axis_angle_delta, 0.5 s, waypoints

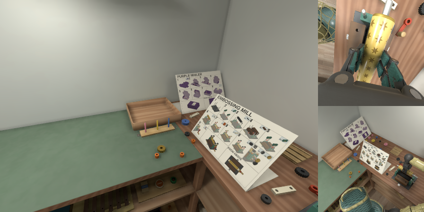R 580 -352 185, 1 0 -100, 80 -60 0, 45. Base. Camera 126 48 598, 74 48 -47, 55 -84 0

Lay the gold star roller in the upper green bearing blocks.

position: -1.2 -0.1 -3.4; rotation: -0.02 1.00 0.04 0.3; gripper: 3.3
base: 0.0 0.0 0.0
